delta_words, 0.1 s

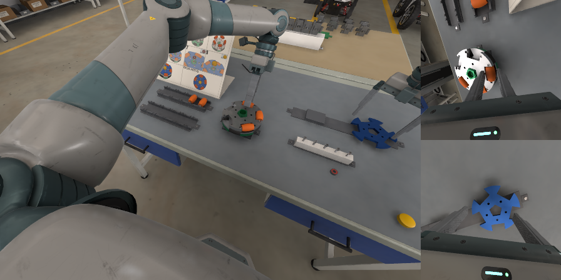R 599 466 428, 0 100 0, 56 0 -83, 128. L 148 448 523, -18 91 -37, 40 41 82, 35. Base. Camera 524, 0 80 60, 100 0 0

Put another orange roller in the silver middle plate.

R right 0 L up 6 away 3 tipaway 0 B500500500
